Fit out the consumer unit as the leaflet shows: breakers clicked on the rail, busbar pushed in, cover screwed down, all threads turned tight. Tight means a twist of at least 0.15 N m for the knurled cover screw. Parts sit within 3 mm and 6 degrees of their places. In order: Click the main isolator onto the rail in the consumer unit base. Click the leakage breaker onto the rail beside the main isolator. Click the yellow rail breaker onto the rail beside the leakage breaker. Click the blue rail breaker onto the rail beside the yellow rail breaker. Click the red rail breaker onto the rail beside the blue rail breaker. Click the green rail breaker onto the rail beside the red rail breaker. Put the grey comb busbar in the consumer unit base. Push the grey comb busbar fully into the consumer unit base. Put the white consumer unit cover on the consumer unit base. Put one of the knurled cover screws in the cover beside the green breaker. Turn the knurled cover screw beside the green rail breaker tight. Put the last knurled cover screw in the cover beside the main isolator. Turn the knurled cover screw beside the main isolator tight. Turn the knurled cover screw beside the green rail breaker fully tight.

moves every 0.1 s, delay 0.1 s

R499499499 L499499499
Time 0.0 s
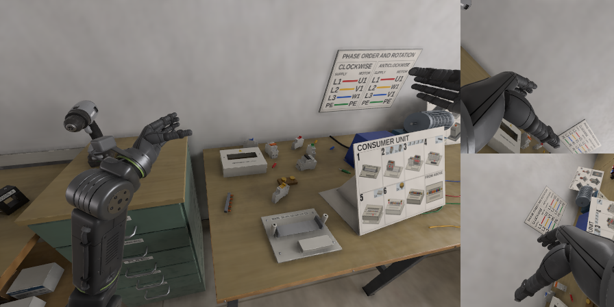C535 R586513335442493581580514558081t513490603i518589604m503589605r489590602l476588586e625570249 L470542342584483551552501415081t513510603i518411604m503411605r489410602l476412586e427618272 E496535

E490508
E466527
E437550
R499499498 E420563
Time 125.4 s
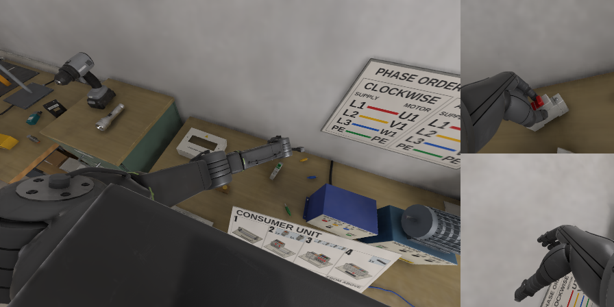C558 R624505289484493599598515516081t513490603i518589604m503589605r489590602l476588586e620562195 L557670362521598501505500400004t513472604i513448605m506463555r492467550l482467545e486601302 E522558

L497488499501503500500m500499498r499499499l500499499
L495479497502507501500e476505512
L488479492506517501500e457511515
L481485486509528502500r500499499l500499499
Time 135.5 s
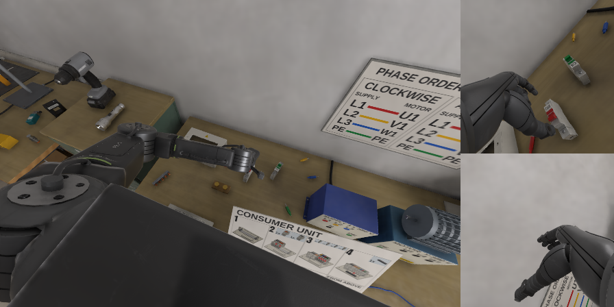C558 R624505289484493599598515517081t513490603i518589604m503589605r489590602l476588586e620562195 L521657336500600500448500415040t513497604i513425605m505464562r492466555l482467550e435595318 E522558

hold
hold
L498500500
hold
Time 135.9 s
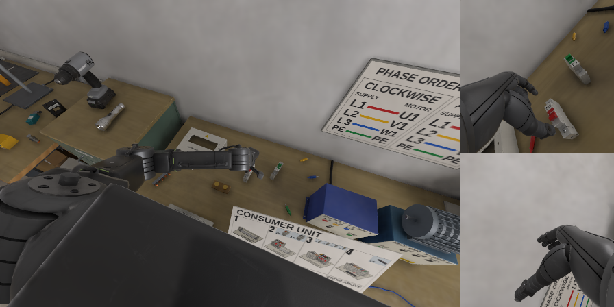C558 R624505289484493599598515516081t513490603i518589604m503589605r489590602l476588586e620562195 L521657336500600500448500414040t513497604i513425605m505464562r492466555l482467550e433604309 E522558

hold
hold
L499507499500499500500
L499515500
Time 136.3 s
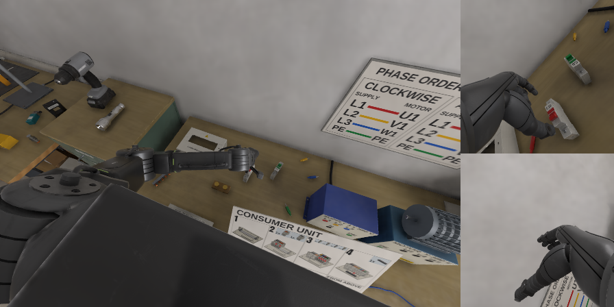C558 R624505289484493599598515516081t513490603i518589604m503589605r489590602l476588586e620562195 L521657336500600500448500414040t513497604i513425605m505464562r492466555l482467550e433604309 E522558

L499523500
L499526500t500497500i500504500
L499525500t500494500i500507500
L499523499
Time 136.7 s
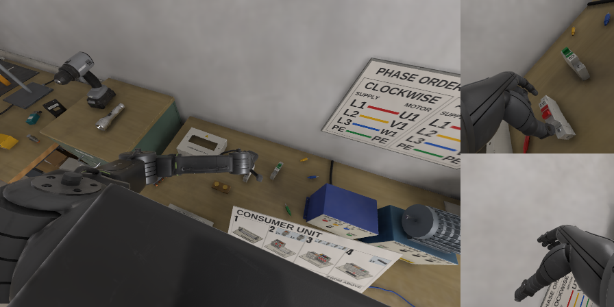C558 R624505289484493599598515516081t513490603i518589604m503589605r489590602l476588586e620562195 L521664336500600500449500414038t513496604i513427605m505464562r492466555l482467550e434606307 E522558

L499516499t500496500i500506500
Lt500497500i500505500
Lt500497500i500505500
Lt500496500i500505500
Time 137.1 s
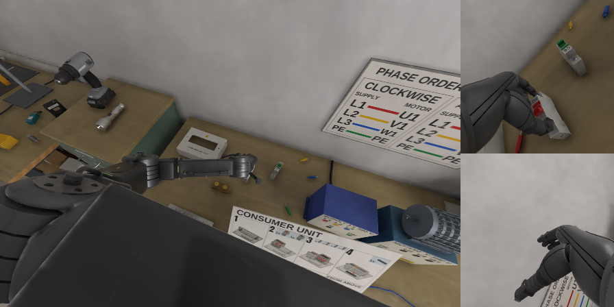C558 R624505289484493599598515516081t513490603i518589604m503589605r489590602l476588586e620562195 L521669336500600500449500414029t512490604i513434605m505464562r492466555l482467550e435608305 E522558

Lt500499500i500501500
Lt501492499i501508499m500500499r500500499l501500500
Lt501484498i501516497m501500497r500500497l501500498
Lt502479496i502521495
Lm500500497
Lt502478496i503522495m500500497r500500498l500500498
Lt501478496r500500498
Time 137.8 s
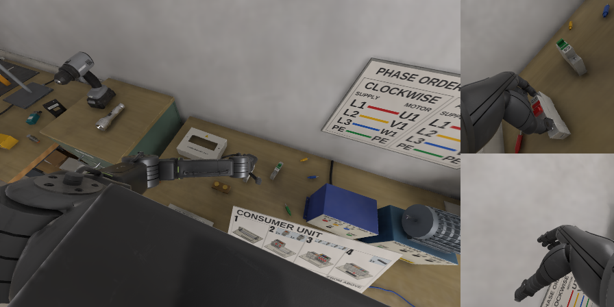C558 R624505289484493599598515516081t513490603i518589604m503589605r489590602l476588586e620562195 L521669336500600500449500414026t513488604i513436605m506464559r492466553l482467548e435608305 E522558

Lm500500497r500500498l500500498
L498498500r500500498l501499498
L496488499
L491476499502499499500m500500498r500500498l500499498
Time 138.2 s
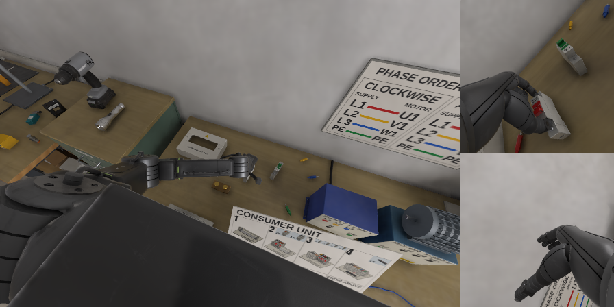C558 R624505289484493599598515516081t513490603i518589604m503589605r489590602l476588586e620562195 L521669336500600500449500414026t512488604i514437605m505464555r492466550l483466545e435608305 E522558

L476466497507498496500
L460462496512496493500
L446460494515495491500t502478495m500499499r499499499l500499499
L439459493516495491500
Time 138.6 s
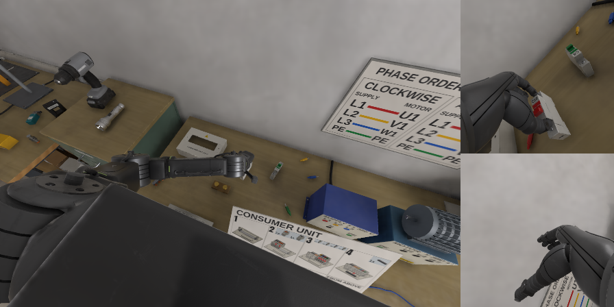C558 R624505289484493599598515517081t513490603i518589604m503589605r489590602l476588586e620562195 L515660336503600506451506413026t512488604i514437605m505463554r492466549l482466544e427606304 E522558

L437459493514495492500e435466483
L437459494511495495500
L438460495508495498500t503478496r500499499
L441461495505495500500
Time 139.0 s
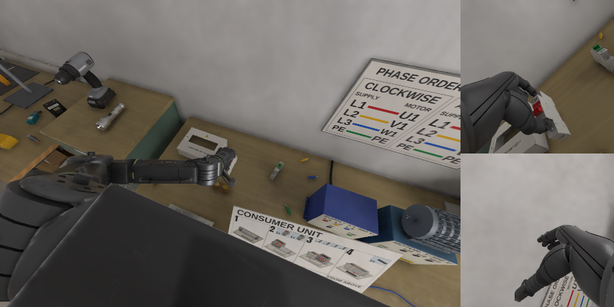C558 R624505289484493598598514517081t513490603i518589604m503589605r489590602l476588586e621562195 L497648335511597521457524413026t512488604i514436605m505463553r491465548l482465543e407597299 E522558

L449466495503496501500
L460473496501496501500
L474482497
hold
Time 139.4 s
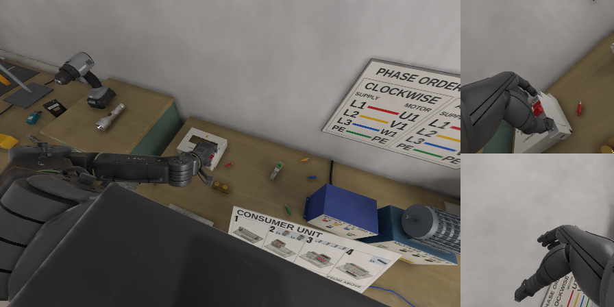C558 R624505289484493599598514517081t513490603i518589604m503589605r489590602l476588586e621562195 L480637334510596526461528412026t513488604i514437605m505463553r491465547l482465543e393582296 E522558

hold
hold
hold
hold
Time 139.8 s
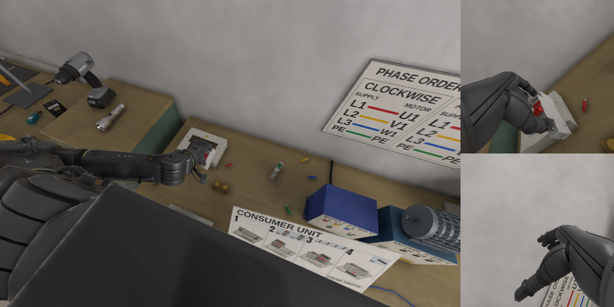C558 R624505289484493599598515516081t513490603i518589604m503589605r489590602l476588586e621562195 L477635334509596526462528412026t513488604i514437605m505463553r491465547l482465543e391578296 E522558

B499500500
B493499500
B482496500
L499499497501500500500 B469494500
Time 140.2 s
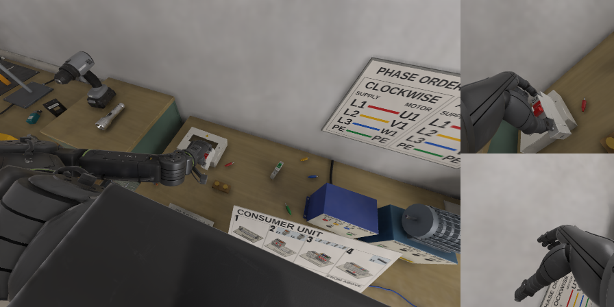C558 R624505289484493599598515516081t513490603i518589604m503589605r489590602l476588586e621562194 L477635333509596526462527411026t513488604i514437605m505463553r491465547l482465543e391578295 E522558

B457492500
B448490500
B441488500
B438488500
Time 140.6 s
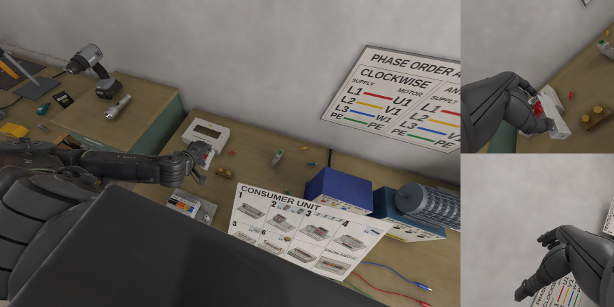C558 R624505288484492598598514516081t513490603i518589604m503589605r489590602l476588586e621563198 L477635333509596527462528412026t513488604i514437605m505463553r491465547l482465543e391578298 E522558

B438488500
B442489500
B447490500
B455491500
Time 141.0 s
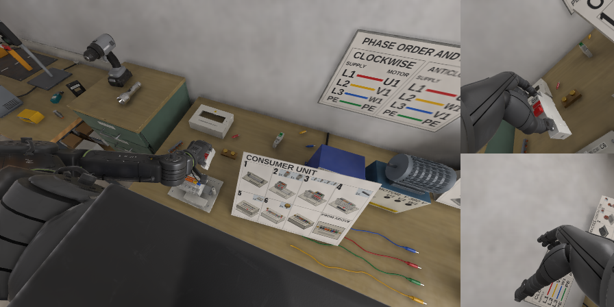C558 R624505289484493599598514516081t513490603i518589604m503589605r489590602l476588586e621562199 L477635334509596527462528412026t513488604i514437605m505463553r491465547l482465543e392578300 E522558

B466493500
L500500502 B479496500
hold
hold
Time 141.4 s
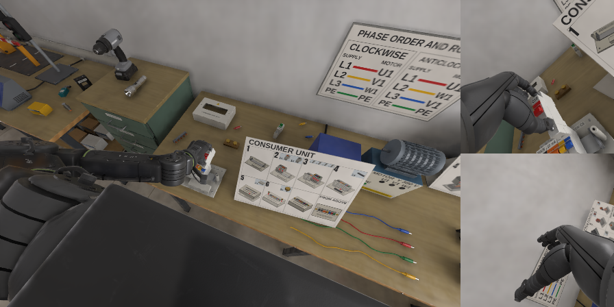C557 R624505289484492598598514517081t513490603i518589604m503589605r489590602l476588586e621562198 L477634335509596527462528412026t513488604i514437605m505463553r491465547l482465543e392579299 E522558

hold
hold
hold
hold
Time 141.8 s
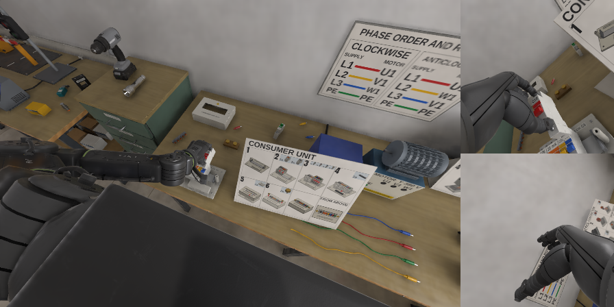C558 R624505289484493599598515516081t513490603i518589604m503589605r489590602l476588586e621562194 L477635334509596526462528412026t513488604i514437605m505463553r491465547l482465543e391578295 E522558

hold
hold
hold
hold
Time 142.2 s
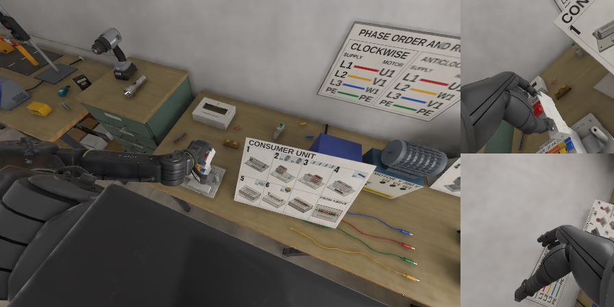C558 R624505289484493599598515516081t513490603i518589604m503589605r489590602l476588586e621562195 L477635334509596526462528412026t513488604i514437605m505463553r491465547l482465543e391578296 E522558

hold
hold
hold
L499501499499500500500
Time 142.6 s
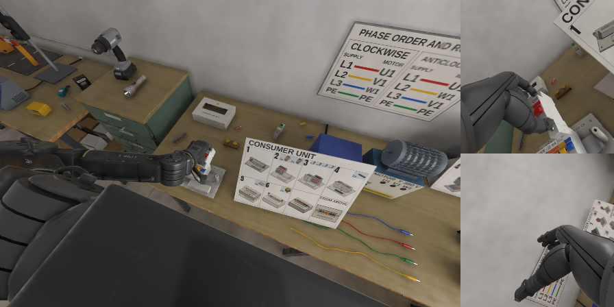C558 R624505289484493599598514516081t513490603i518589604m503589605r489590602l476588586e621562195 L477635334509596527462528412026t513488604i514437605m505463553r491465547l482465543e391578296 E522558

L499508499493500502500
L499517498487500505500
L499527497481500507500
L500535497478501508500
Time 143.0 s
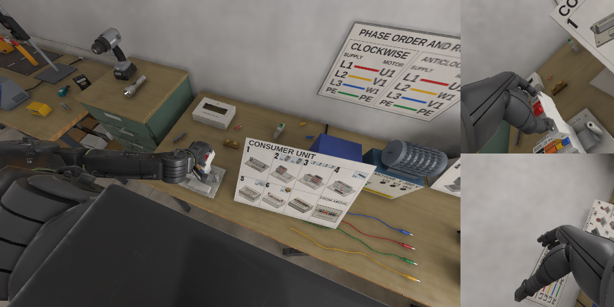C558 R624505289484493599598515516081t513490603i518589604m503589605r489590602l476588586e621562195 L477638333506598519462520410026t513488604i514437605m505463553r491465547l482465543e392579296 E522558

L499540497483500506500
L500542498
L499540498495500501500
L499536498
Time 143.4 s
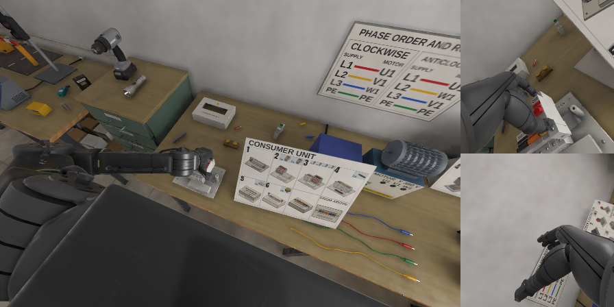C558 R624505289484493599598515516081t513490603i518589604m503589605r489590602l476588586e621562195 L477651332500600501461501408026t513488604i514437605m505463553r491465547l482465543e395583298 E522558

L499525498
hold
hold
hold
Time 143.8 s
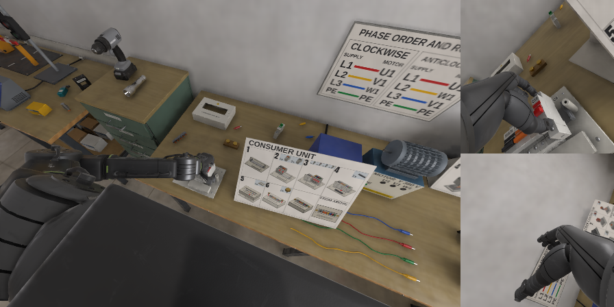C558 R624505289484493599598515516081t513490603i518589604m503589605r489590602l476588586e621562195 L477659332500600500461500408026t513488604i514437605m505463553r491465547l482465543e397588297 E522558

hold
hold
L497504500502500501500
L494510501504500502500
L494515501
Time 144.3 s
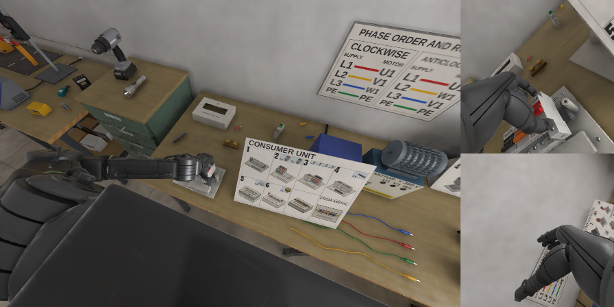C558 R624505289484493599598515516081t513490603i518589604m503589605r489590602l476588586e621562195 L476659332499600501461501408026t513488604i514437605m505463553r491465547l482465543e397588297 E522558

L496516501
L498513500
L499509500501499501500
L499506499
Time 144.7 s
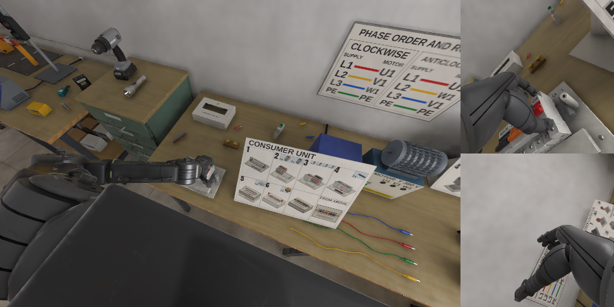C558 R624505289484493599598515516081t513490603i518589604m503589605r489590602l476588586e621562195 L475664333498600503461502408026t513488604i514437605m505463553r491465547l482465543e398590295 E522558

L499503498
L499502498
L499502499
L499503500
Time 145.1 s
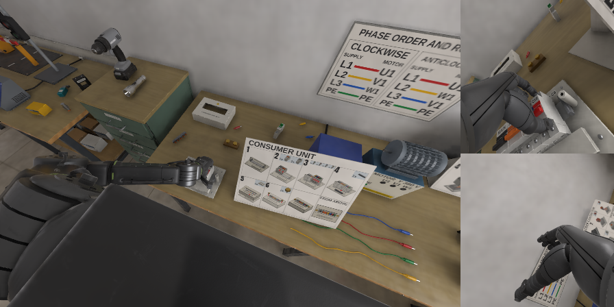C558 R624505289484493599598515516081t513490603i518589604m503589605r489590602l476588586e621562195 L475666333497600504461503408026t513488604i514437605m505463553r491465547l482465543e399592295 E522558

L499504500
L499504500
L499504499
hold
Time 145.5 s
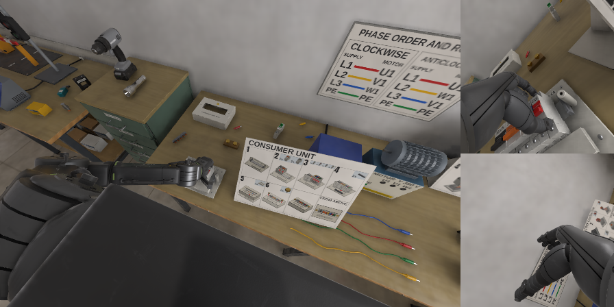C558 R624505289484493599598515516081t513490603i518589604m503589605r489590602l476588586e621562195 L475666333497600504461503408026t513488604i514437605m505463553r491465547l482465543e399592295 E522558

hold
L499503499
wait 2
L499501499t501489499i500511498
L499500499t501500500i500501500
Lt500501500i500499500
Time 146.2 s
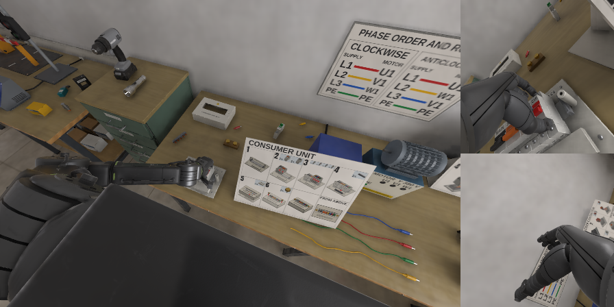C558 R624505289484493599598515516081t513490603i518589604m503589605r489590602l476588586e621562195 L475667333497600504461502408026t513488604i513436605m505463553r491465547l482465543e399592295 E522558

L499500499t501502500i501499500
Lt500502500i500498500
Lt500503500i500498500
Lt500507500i500493500m500501503r500500502l500502502
Li500494500m500500505r500501503l501502503
Lt500506500m500500505r500502504l500502505
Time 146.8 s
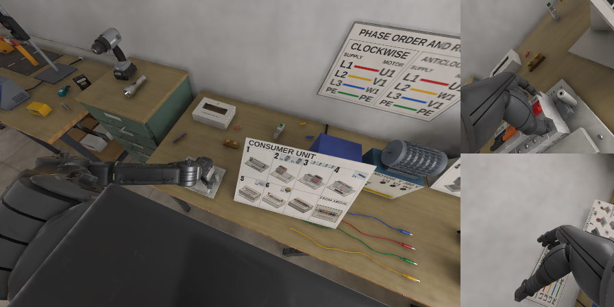C558 R624505289484493599598515516081t513490603i518589604m503589605r489590602l476588586e621562195 L475666333497600504461503408032t513492604i513431606m505463554r491465547l482465543e399592295 E522558

L499496499m500500505r500501505e499496504
L499484499m500500504
L499469499502500498500t500495500i499503500m500500504r500500504l501500503
L499453498509501496500t500488500i499504500
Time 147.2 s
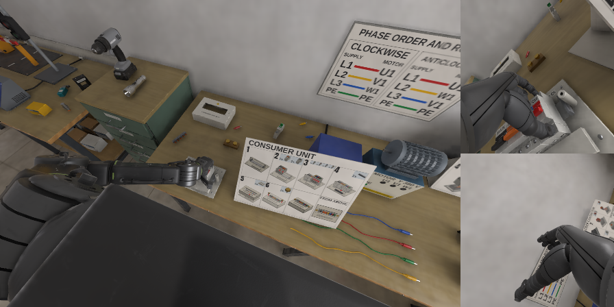C558 R624505289484493599598515516081t513490603i518589604m503589605r489590602l476588586e621562195 L475665333497600504461503408040t512497604i513427606m505463560r492466553l482467548e399591296 E522558

L498445497516501493500i500504500
L498448496519501492500t500496500i500504500
L498457496518500492500t500498500i500504500
L499473498513500494500t500501500i500502500
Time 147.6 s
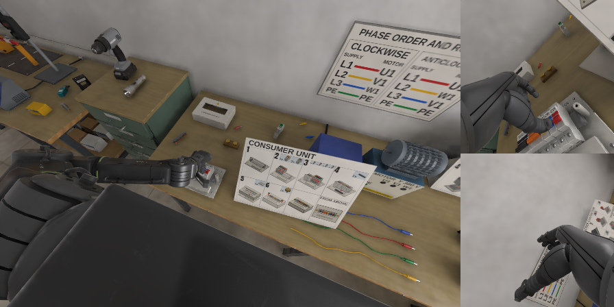C558 R624505289484493599598515516081t513490603i518589604m503589605r489590602l476588586e621562195 L475650333503599516461516409027t512487604i513431606m505463563r492466556l482467550e393584295 E522558

Lt501493499i501508499m500500499r500500499l500500499
Lt500498500i500502500m500501500r500499500l500500499
Lt500494499i500507499m500500499r500500499
L499499499t500502500i500498500m500500501r500500501l500500501
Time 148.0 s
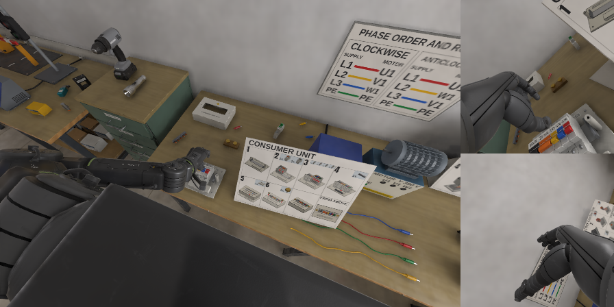C558 R624505289484493599598515516081t513490603i518589604m503589605r489590602l476588586e621562195 L475643333508596527462528412020t513484604i513438605m505463562r492466555l482467550e391582293 E522558

Li500498500
Lt500503501 B501500500
B507500500
B517500500
